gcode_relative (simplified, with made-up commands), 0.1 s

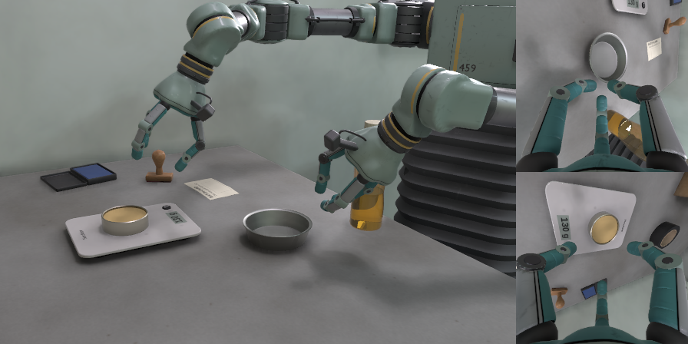R 698 -415 901, 34 -30 -89, 57 -68 45, 83, tips 0 -50 146, 43 25 147, -43 25 147. L 596 -114 859, -3 -64 -76, -3 -76 64, 20, tips 0 18 147, 15 -9 147, -15 -9 146. Camera 1297 238 1152, -77 -55 -31, -58 81 2

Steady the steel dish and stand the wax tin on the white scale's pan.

M2
